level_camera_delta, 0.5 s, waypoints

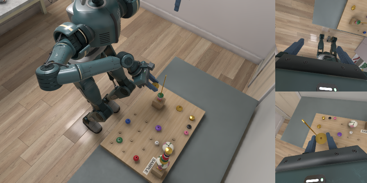R 145 871 638, 70 71 -8, -12 0 -99, 34. L 265 662 985, 0 100 0, -57 0 -82, 110. Base. Camera 1118, 6 82 57, 100 -7 0

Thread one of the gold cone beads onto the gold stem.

R511425534500515500498 L500500500 B500500500
